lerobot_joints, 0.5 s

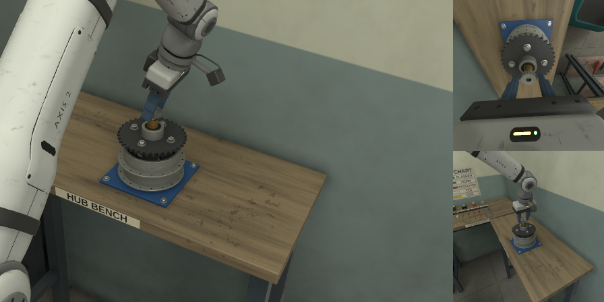R joints -19 43 86 22 53 -101, 623 260 989, -8 29 -95, -96 -27 0, 42. Torso joints 566. Camera -81 -366 1581, 69 43 -59, 59 -80 11
{"j1.pos": -18.6, "j2.pos": 42.9, "j3.pos": 85.6, "j4.pos": 22.4, "j5.pos": 52.7, "j6.pos": -100.9, "grip.pos": 38, "t1.pos": 565.7}

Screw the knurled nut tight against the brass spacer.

{"j1.pos": -22.6, "j2.pos": 45.8, "j3.pos": 78.8, "j4.pos": 7.2, "j5.pos": 60.9, "j6.pos": -135.2, "grip.pos": 38, "t1.pos": 565.7}
